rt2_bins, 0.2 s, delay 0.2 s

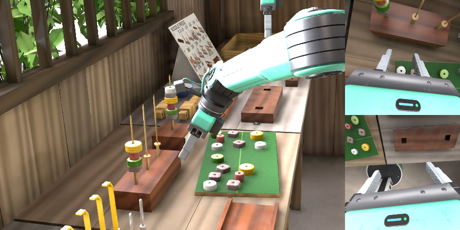R 472 -381 309, 0 0 -100, 0 -100 0, 110. L 669 181 119, 50 -4 -87, -9 -100 0, 50. Camera 476 1330 608, 18 -93 -32, -98 -17 -6

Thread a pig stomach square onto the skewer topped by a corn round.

0 128 128 128 128 128 128 0 113 113 113 128 128 130 139
